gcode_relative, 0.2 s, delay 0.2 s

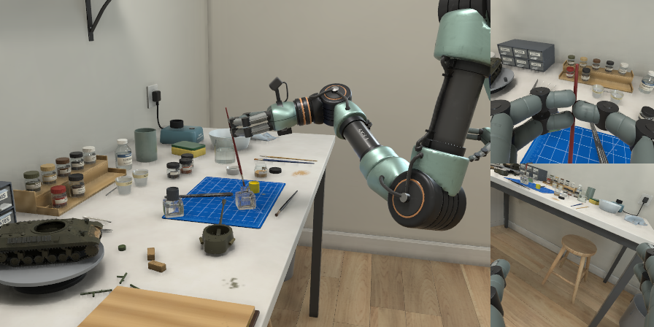R 499 -356 787, 36 92 -15, 90 -30 33, 126, tips 0 -75 146, 12 74 147, -12 74 147. L 469 480 941, 49 85 -20, 86 -50 1, 0, tips 0 9 129, 12 -6 130, -12 -6 130. Camera -452 976 1162, 83 -48 -28, -50 -86 0

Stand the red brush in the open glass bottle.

T2 G91 G1 X-1.5 Y-1.9 Z-12.5
